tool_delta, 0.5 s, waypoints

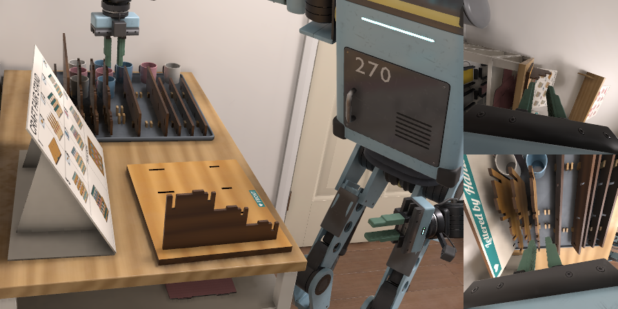R -238 548 1502, 0 100 0, 90 0 43, 20. L 370 673 1033, -93 -1 -36, 1 -100 0, 24. Base. Camera 724, 5 46 89, 99 -12 0

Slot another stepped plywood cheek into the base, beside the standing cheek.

R572502510500500519500 L500500500 B500500500
